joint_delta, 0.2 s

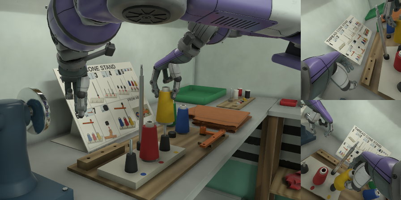R joints 123 16 -94 117 57 -93 102, 453 55 207, 0 1 -100, 100 0 0, 35, tips 15 21 124, 24 71 126, 6 71 125, -10 42 56. L joints 133 61 -116 90 110 -42 -20, 576 272 182, 0 0 -100, -77 64 0, 35, tips 15 -22 124, 24 -72 125, 6 -72 125, -10 -40 66. Torso joints 416. Base. Camera 41 734 360, 55 -81 -21, -82 -57 1

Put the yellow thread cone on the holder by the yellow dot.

R467498473498456513513485t501511498i500494499m500495498r500499501 Lt500500500i500500500m500500500r500500501 B500500500
